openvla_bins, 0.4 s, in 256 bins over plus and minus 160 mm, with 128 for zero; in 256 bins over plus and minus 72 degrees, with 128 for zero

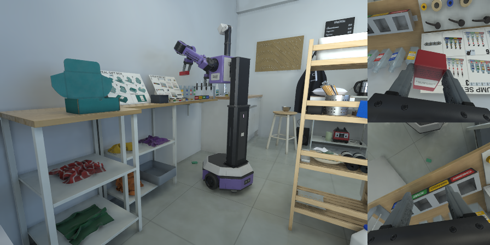R 271 -435 2122, -10 95 30, -79 11 -61, 65. L 27 -562 1970, -25 84 48, -79 11 -60, 57. Base. Camera 975, 0 -98 -17

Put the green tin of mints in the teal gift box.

128 128 129 128 128 128 176 129 128 129 128 128 128 128 128 128 133
